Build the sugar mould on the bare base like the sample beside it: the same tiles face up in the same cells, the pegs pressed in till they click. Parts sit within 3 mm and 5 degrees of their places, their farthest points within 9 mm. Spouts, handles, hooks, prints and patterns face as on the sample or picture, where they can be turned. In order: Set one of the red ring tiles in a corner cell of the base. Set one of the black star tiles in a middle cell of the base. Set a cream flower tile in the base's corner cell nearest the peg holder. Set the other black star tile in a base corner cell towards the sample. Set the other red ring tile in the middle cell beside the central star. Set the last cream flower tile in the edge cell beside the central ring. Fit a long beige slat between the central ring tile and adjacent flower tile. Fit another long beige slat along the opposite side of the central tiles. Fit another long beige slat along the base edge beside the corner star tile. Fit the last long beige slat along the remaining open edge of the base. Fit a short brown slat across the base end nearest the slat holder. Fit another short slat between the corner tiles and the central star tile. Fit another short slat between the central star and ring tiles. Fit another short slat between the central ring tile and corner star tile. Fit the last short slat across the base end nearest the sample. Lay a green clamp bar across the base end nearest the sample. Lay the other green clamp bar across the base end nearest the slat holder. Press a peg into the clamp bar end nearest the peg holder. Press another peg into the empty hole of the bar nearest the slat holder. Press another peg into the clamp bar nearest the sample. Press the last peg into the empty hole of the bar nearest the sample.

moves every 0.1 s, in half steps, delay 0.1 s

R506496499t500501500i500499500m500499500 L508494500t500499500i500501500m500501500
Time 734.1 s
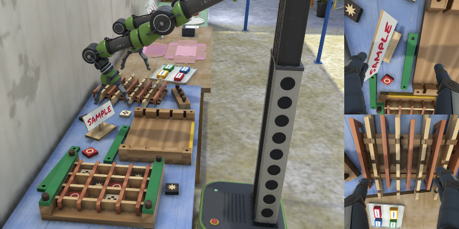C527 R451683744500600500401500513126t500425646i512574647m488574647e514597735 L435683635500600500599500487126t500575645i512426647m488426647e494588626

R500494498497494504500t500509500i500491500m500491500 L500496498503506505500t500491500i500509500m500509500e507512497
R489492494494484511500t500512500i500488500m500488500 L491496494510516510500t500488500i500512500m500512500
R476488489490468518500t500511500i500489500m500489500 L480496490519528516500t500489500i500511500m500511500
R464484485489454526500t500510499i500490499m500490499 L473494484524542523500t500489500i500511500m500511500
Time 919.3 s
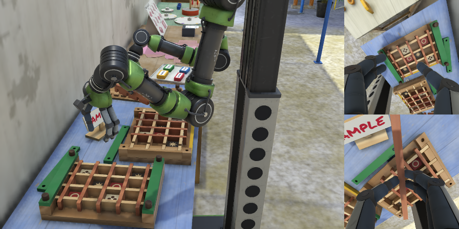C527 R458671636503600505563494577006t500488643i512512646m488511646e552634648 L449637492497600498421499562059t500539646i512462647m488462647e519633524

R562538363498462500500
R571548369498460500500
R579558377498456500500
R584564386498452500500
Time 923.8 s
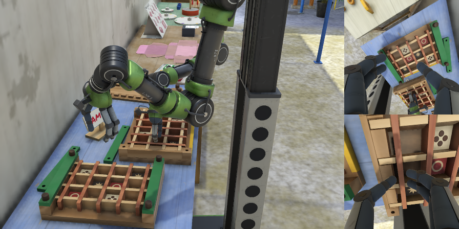C527 R485701589500600507509493599019t500481646i512517646m488518647e549633663 L448637492497600498421499562059t500539646i512462647m488462647e519633524

R496466501500496500500t500480500i500520500m500520500
R479460504498480502500t500484500
R460462506495462503500
R439476508495444505500i500504500
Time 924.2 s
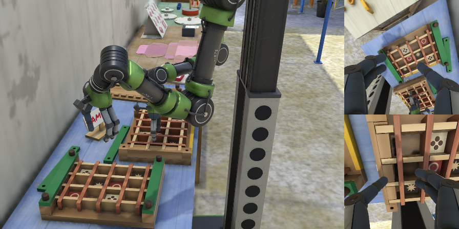C527 R483695590499600506503494600056t500463646i512535646m488536647e549634662 L449637492497600498421499562059t500539646i512462647m488462647e519633524

R429490510495434505500
R420502511495428507500
R418506510495426507500
R418506510496424507500
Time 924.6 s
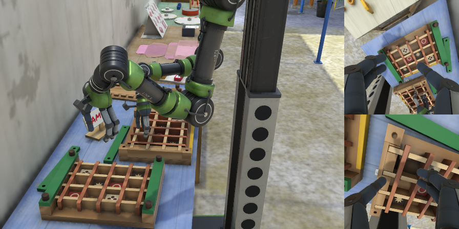C527 R470694591494600501464497593060t500461645i512538646m488538647e542635653 L448637492497600498421499562059t500539646i512462647m488462647e519633524

R418506510498424508500
R418506512500426508500
R418506512502426509500
R418506510502426509500
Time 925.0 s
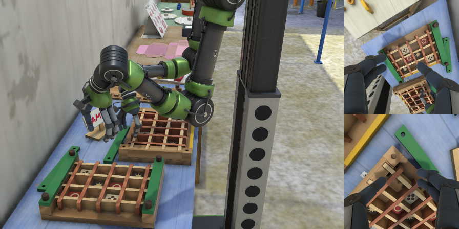C527 R455695593490599496426495567060t500461645i512538646m488538647e528636645 L448637492497600498421499562059t500539646i512462647m488462647e519633524

R420510511504426509500
R423524509505430505500
R431540509508438502500
R454560505509458494500
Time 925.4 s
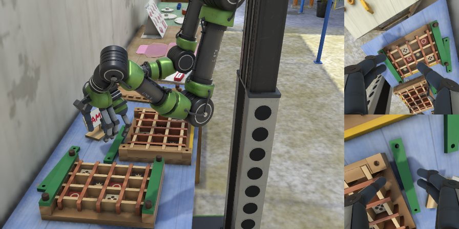C527 R440699595488599494405490529060t500461645i512538646m488538647e511633638 L448637492497600498421499562059t500539646i512462647m488462647e519633524

R477572504511478486500
R494572501511494484500
R500558500509500485500
R504536501506500491500
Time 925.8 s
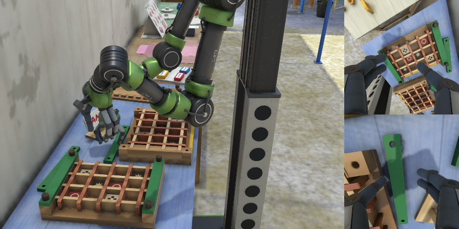C527 R435711595497600499401497515060t500461645i512538646m488538647e496627632 L448637492497600498421499562059t500539646i512462647m488462647e519633524

hold
hold
hold
hold
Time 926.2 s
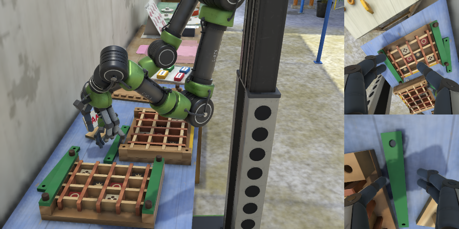C527 R436714595500600501401500515060t500461645i512538646m488538647e492624629 L449637492497600498421499562059t500539646i512462647m488462647e519633524

hold
hold
R502508502
R504518503498500500500
R504526503
